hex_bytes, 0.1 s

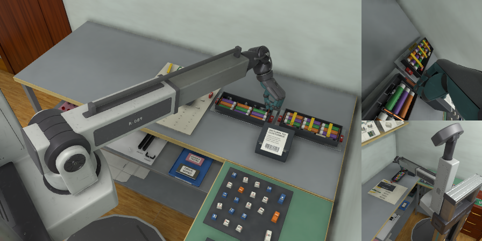R 343 952 945, -18 97 -17, 87 8 -48, 0, tips 21 40 122, 21 53 120, 6 36 87, -9 31 79, -18 32 70. Base. Camera 1030, -2 73 68, 100 2 0

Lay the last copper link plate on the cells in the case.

800800800800800800FFF800800800800800800800800800800800800800800800800800800
